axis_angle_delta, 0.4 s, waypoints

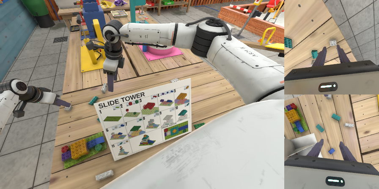R 578 -107 195, 12 17 -98, 83 -55 0, 70. L 684 176 71, 31 -23 -92, 59 81 -1, 45. Base. Head -29 50. Camera 138 -37 612, 56 -31 -77, -48 -88 0

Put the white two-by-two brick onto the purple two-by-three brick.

right position: 0.0 0.0 0.0; rotation: 0.98 -0.04 0.17 0.1
left position: 1.3 0.3 -1.8; rotation: 0.06 -0.22 0.97 3.1
base: 0.0 0.0 0.0
